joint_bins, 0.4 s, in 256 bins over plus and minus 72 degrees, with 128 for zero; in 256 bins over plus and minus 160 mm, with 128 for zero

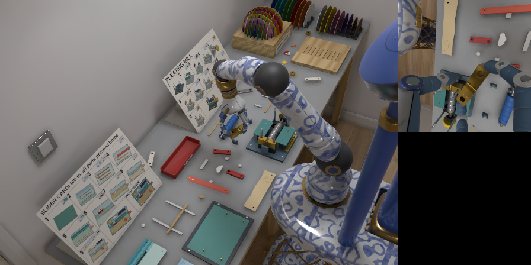R joints -18 33 -41 101 22 76 -10, 430 -73 195, -32 13 -94, 87 -35 -35, 62, tips 0 -23 142, 42 17 146, -44 19 146. Torso joints 579. Base. Camera -65 815 1290, 42 -54 -73, -84 -53 -9

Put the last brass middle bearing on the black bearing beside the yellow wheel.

148 128 116 132 140 128 144 85 128 128 128 128 128 128 128 128 128 128 128 128 128
